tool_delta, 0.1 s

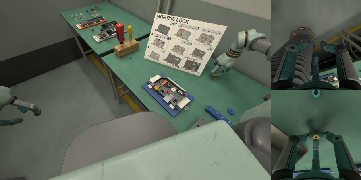R 532 513 490, 0 100 0, -9 0 -100, 16, tips 0 -15 147, 15 8 147, -14 8 147. L -411 367 146, 0 100 0, -59 0 81, 41, tips 0 21 147, 18 -11 147, -37 -22 146. Base. Camera 538, 0 82 57, 100 0 0

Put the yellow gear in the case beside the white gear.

R500500498500500500496t500502499i498499499m502499499 L500500500500500500499t500500500i501500500m500500500 B500500500
